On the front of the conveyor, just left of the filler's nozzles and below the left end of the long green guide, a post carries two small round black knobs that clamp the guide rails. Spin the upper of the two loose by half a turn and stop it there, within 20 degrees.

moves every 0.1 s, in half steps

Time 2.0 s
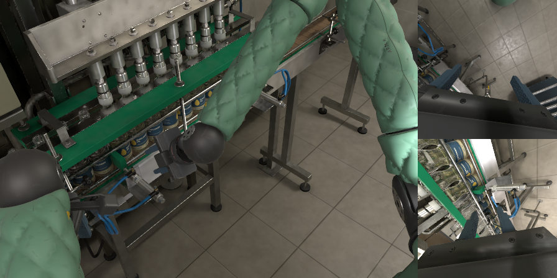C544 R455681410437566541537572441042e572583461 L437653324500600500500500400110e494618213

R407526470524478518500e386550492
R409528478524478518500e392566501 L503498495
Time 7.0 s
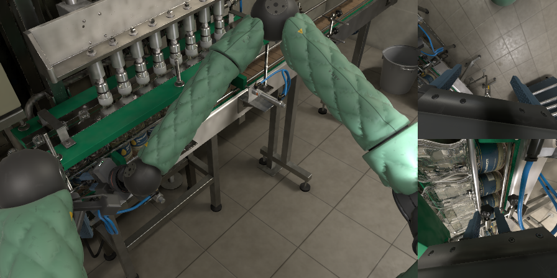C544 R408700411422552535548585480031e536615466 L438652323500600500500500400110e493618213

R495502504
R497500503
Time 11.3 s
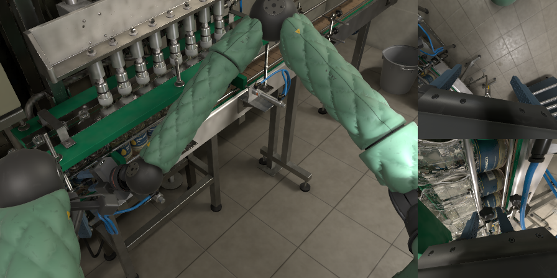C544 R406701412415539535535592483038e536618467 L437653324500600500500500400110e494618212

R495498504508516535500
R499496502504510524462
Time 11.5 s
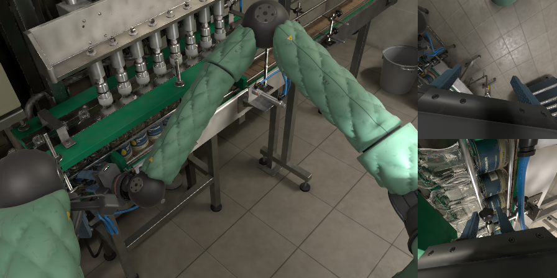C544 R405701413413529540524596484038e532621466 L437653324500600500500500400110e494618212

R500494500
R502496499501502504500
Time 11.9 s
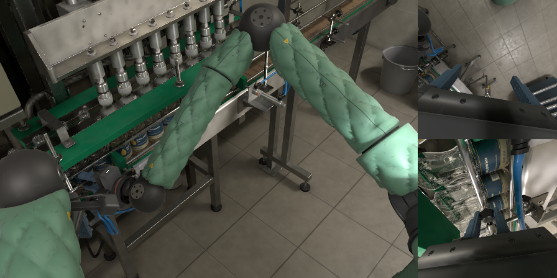C544 R405701413413522544516597484029e530622465 L437653324500600500500500400110e494618212

R503498497483500484500
R503500497469500469500 L501498498
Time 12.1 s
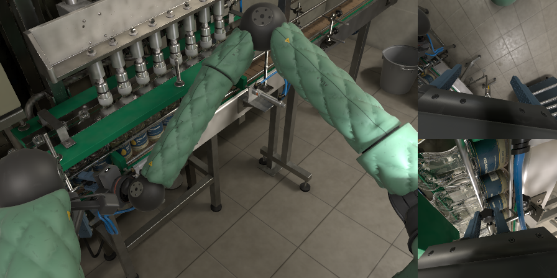C544 R405701413414528542521596480029e532621466 L437653324500600500500500400110e494618212

R504502499462502461500
R505502496462500461500
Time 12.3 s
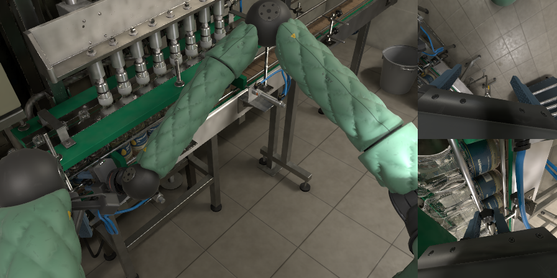C544 R405702413418541539531590470029e535620467 L437653324500600500500500400110e494618212

R505500496469500471500e507500504
R503498497481500483500
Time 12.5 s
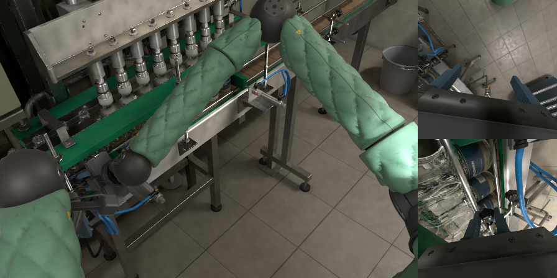C544 R405702413425557532543580458029e537619469 L437653324500600500500500400110e494618212

R503498497492500492500
hold
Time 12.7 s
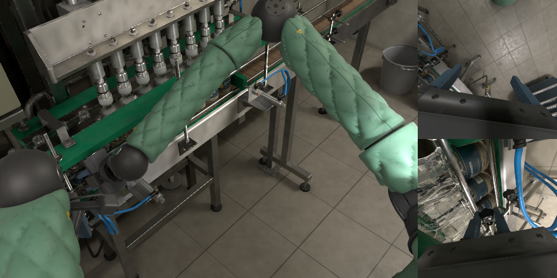C544 R405702413428563529547575454029e538618469 L437653324500600500500500400110e494618212

hold
hold
R501496498500500500510
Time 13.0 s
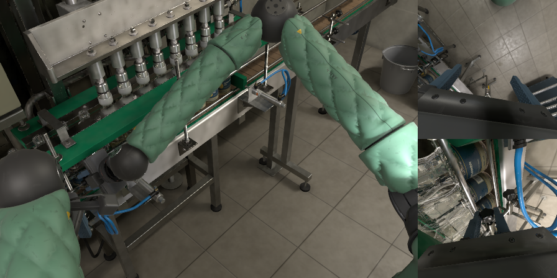C544 R405702413428563529547575454029e538618469 L437653324500600500500500400110e494618212

R501496498500500500509
hold
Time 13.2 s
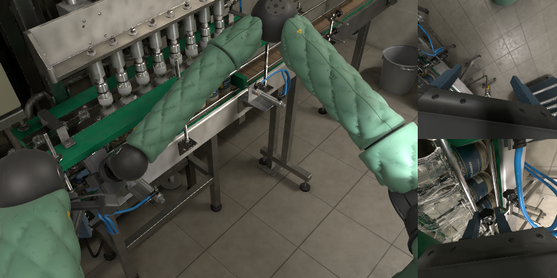C544 R405702413428563529547575453039e538618469 L437653324500600500500500400110e494618212

hold
R504496499503500503500
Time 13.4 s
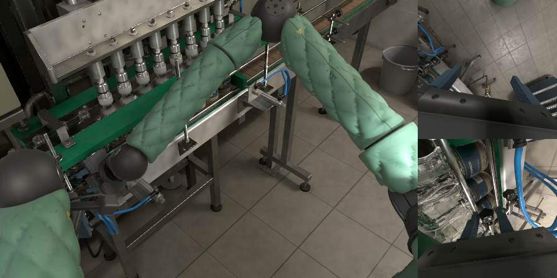C544 R405702413428563529547575453038e538618469 L437653324500600500500500400110e494618212

R502494501517500516500
R501494502531500531500
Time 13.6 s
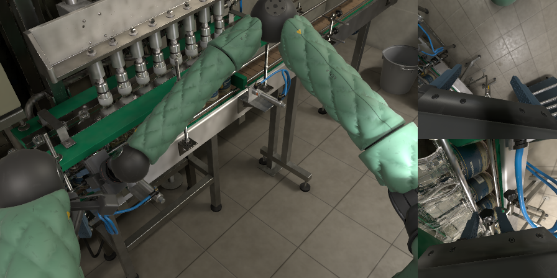C544 R405702413425558532543579457038e537618469 L437653324500600500500500400110e494618212

R499492498540500539500
R501490498538500539500
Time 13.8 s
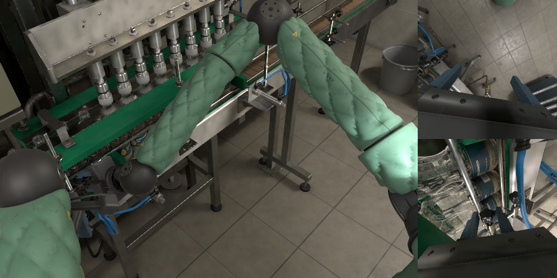C544 R405702413418542539532590469038e534619467 L437653324500600500500500400110e494618212

R501492498529500531500e460526482
R501494498518500520462
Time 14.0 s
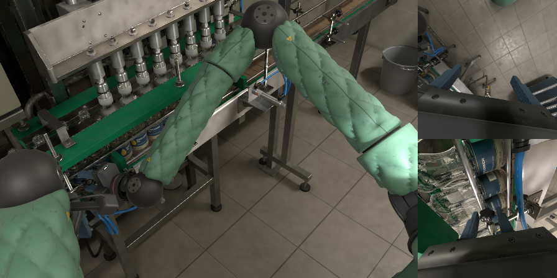C544 R405701413414527543521596480038e531621465 L437653324500600500500500400110e494618212

R504496499509500510500
hold
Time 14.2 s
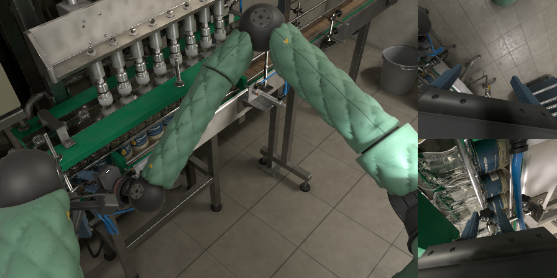C544 R405701413413522544517597483038e530622465 L437653324500600500500500400110e494618212

R502494499502500501500
hold
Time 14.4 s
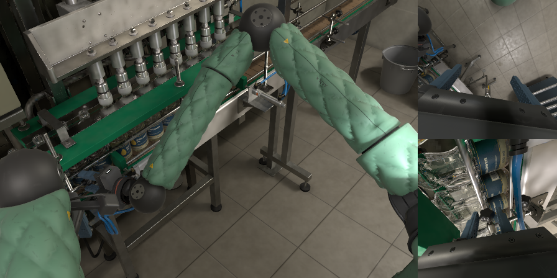C544 R405701413413521544516597484038e530622465 L437653324500600500500500400110e494618212

R501498498500500500500
hold
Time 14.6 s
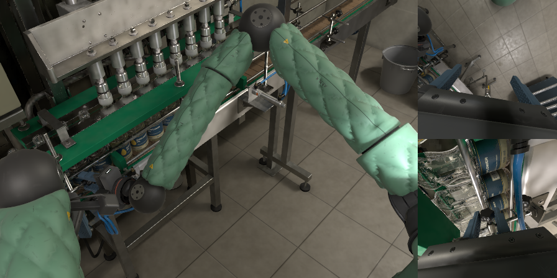C544 R405701413413521544516598485029e530622465 L437653324500600500500500400110e494618212

hold
R504496499497500497500
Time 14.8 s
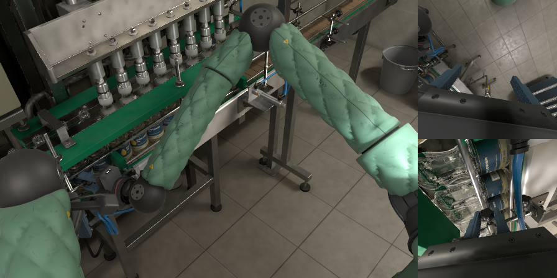C544 R405701413413521544516597484029e530622465 L437653324500600500500500400110e494618212

R504498499483500484500
R504502499469500469500
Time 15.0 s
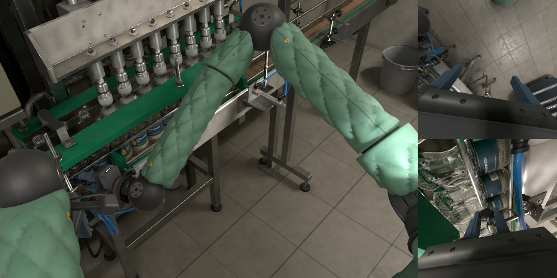C544 R405701413414528543521596480029e531621466 L437653324500600500500500400110e494618212

R504502499460500461500
R504502499463500463500
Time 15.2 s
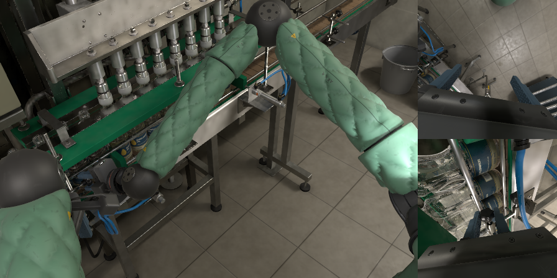C544 R405702413419546537534588466029e535620467 L437653324500600500500500400110e494618212

R503500497471500471500
R503498497481500483510
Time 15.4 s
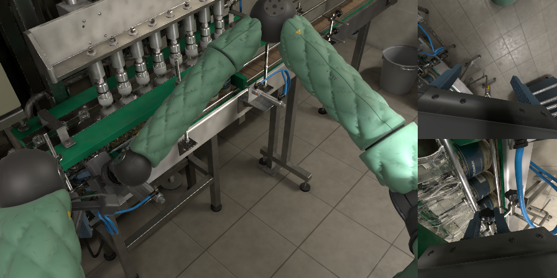C544 R405702413426559531544578456029e537618468 L437653324500600500500500400110e494618212

R503498497492500492509
hold
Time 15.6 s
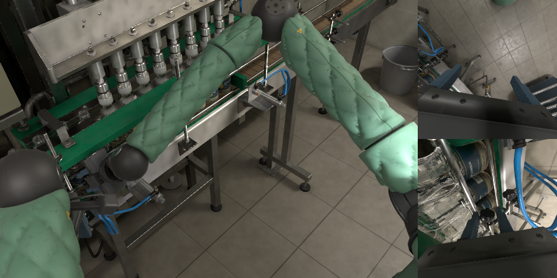C544 R405703413428563529547575453039e538618469 L437653324500600500500500400110e494618212

hold
R504492499503500503500
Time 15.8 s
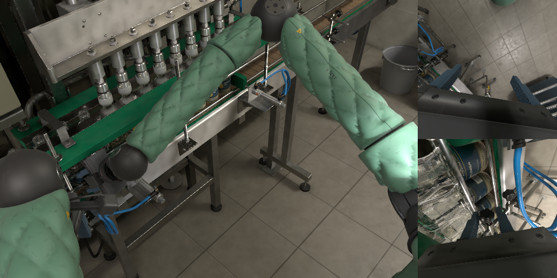C544 R405703413428563529547575453038e538618469 L437653324500600500500500400110e494618212

R502494499517500516500
R500494500532500533500e467518484
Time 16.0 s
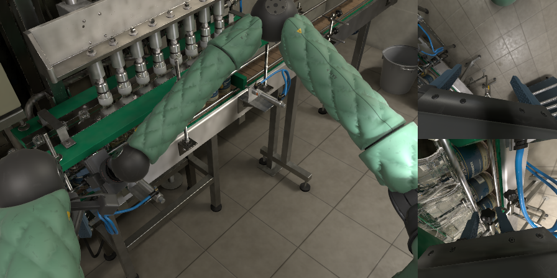C544 R405702413425558532543579457038e537618468 L437653324500600500500500400110e494618212

R500492500540500539500
R500492500540500539500
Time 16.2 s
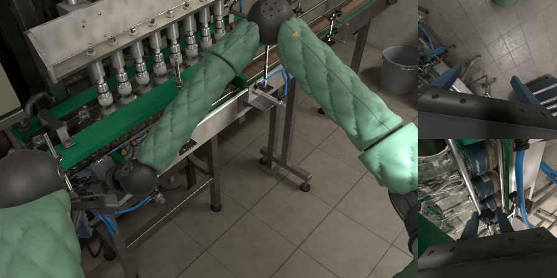C544 R405702413420546537535587466038e534619467 L437653324500600500500500400110e494618212

R499492498529500531500
R501492498518500522462
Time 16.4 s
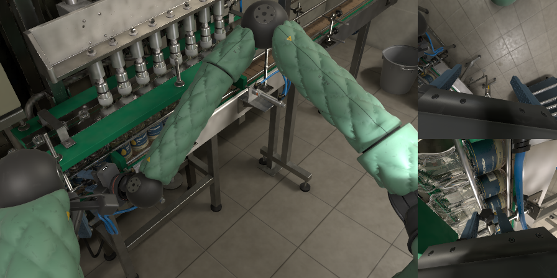C544 R405701413414527543521596480038e531621465 L437653324500600500500500400110e494618212

R504494499509500510500
R504494499503500503500
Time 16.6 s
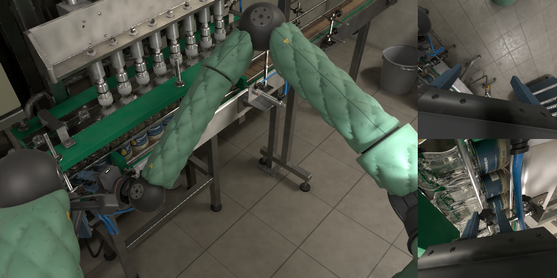C544 R405701413413522544517597484036e530621464 L437653324500600500500500400110e494618212

R503496497
R503496497498500499500
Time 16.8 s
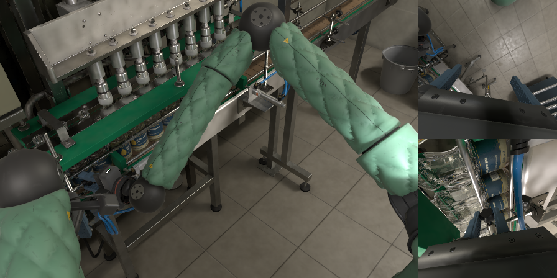C544 R405701413413522544516597484029e530621464 L437653324500600500500500400110e494618212

R503498497485500483500
R503500497469500469500
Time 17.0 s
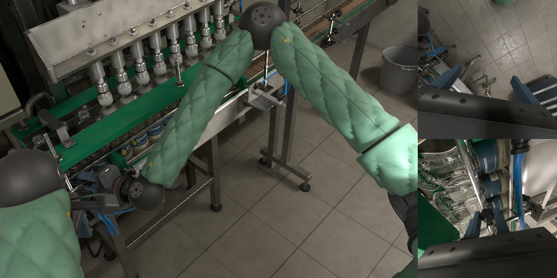C544 R405701413413524543518597482029e531620465 L437653324500600500500500400110e494618212

R503502497462500461500
R505502496463500463500
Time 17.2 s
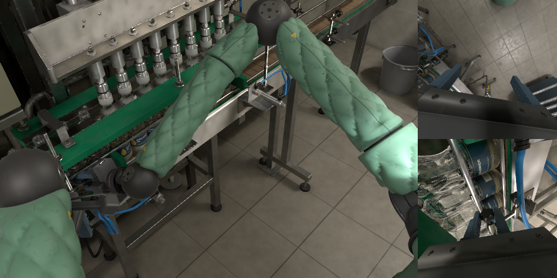C544 R405702413420546537535587466029e535619467 L437653324500600500500500400110e494618212

R505500496472500473500e505500505
R503498497483500482510
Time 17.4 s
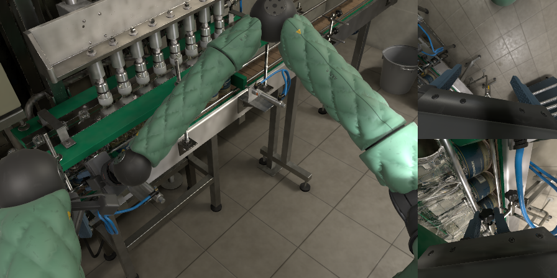C544 R405702413426559531544578456029e537617468 L437653324500600500500500400110e494618212

R503498497492500492500
hold
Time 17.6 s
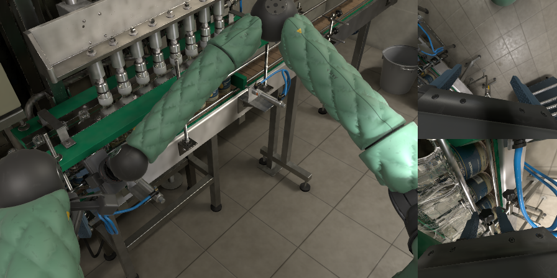C544 R405703413428563529547575453039e538617468 L437653324500600500500500400110e494618212

hold
R502492499503500503500
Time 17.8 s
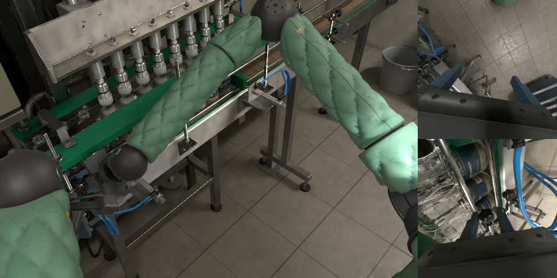C544 R405703413428563529547575453039e538617468 L437653324500600500500500400110e494618212

R502494501517500516500
R500494500531500531500
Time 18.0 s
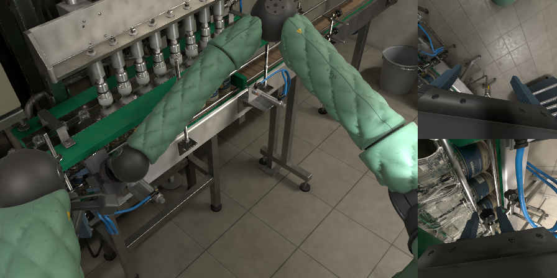C544 R405702413425558532543579457039e537618468 L437653324500600500500500400110e494618212

R499492498540500539500
R499492498540500541500
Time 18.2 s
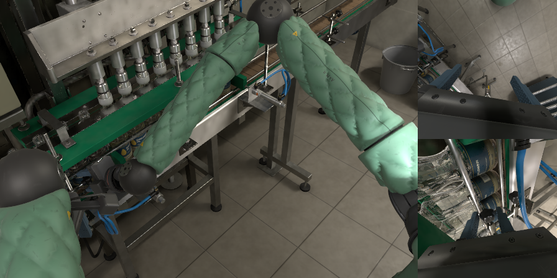C544 R405702413420547537535587466039e534618466 L437653324500600500500500400110e494618212

R501492498529498531500
R504492499518500520461
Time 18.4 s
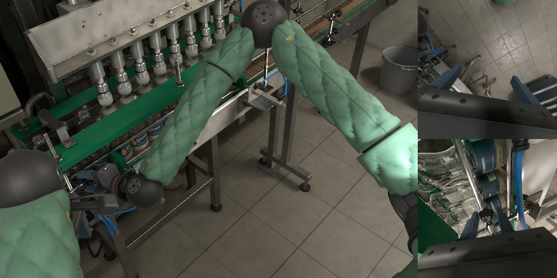C544 R405701413414527543520596480039e531620465 L437653324500600500500500400110e494618212

R504494499509500510500
hold
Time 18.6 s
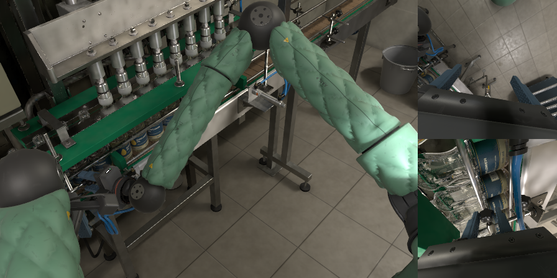C544 R405701413413522544516597484028e530620464 L437653324500600500500500400110e494618212

hold
R501496498499500498500
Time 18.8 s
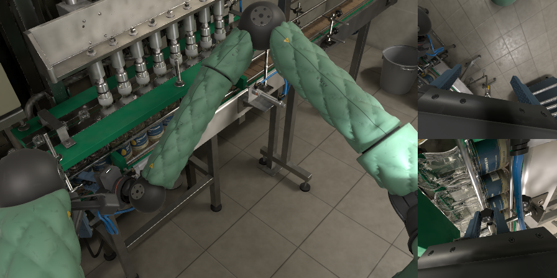C544 R405701413413522544516597484028e530620464 L437653324500600500500500400110e494618212

R501498498485500483500e504506505
R503502497468500467500
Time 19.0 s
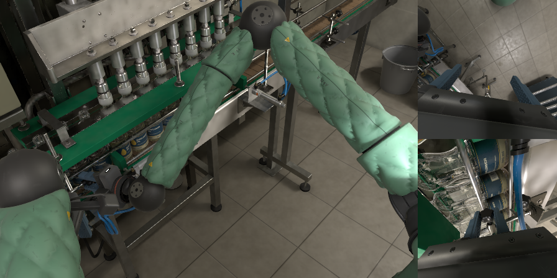C544 R405701413414528543521596479028e531620465 L437653324500600500500500400110e494618212

R504502499462500461500
R503502497463500463500
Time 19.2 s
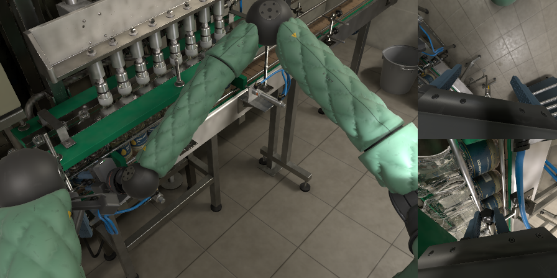C544 R405702413420546537535587466029e535619467 L437653324500600500500500400110e494618212

R503500495472500473500
R503498495483500482510
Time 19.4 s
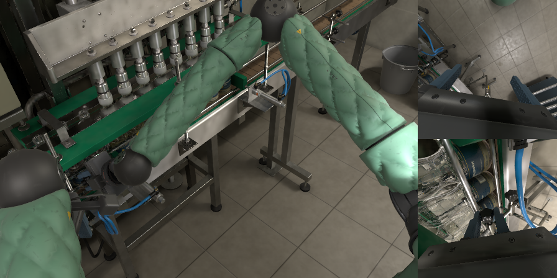C544 R405702413425558532543580458029e537617468 L437653324500600500500500400110e494618212

R501498498492500492500
hold
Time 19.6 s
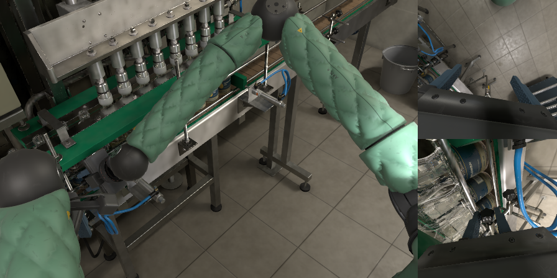C544 R405702413428563529547575453039e538617468 L437653324500600500500500400110e494618212

hold
R504494499503500503500
